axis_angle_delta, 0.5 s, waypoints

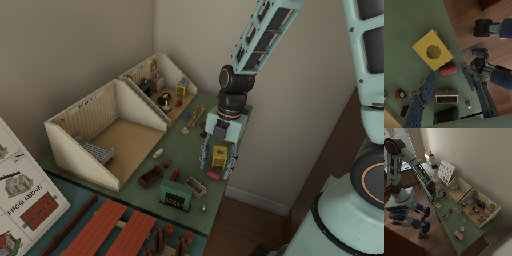R 367 -47 37, -2 8 -100, -97 -23 0, 63. Base. Camera 103 436 557, 50 -65 -58, -74 -66 10

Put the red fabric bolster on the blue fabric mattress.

position: 0.0 0.0 -1.4; rotation: 0.01 -0.20 -0.98 0.6
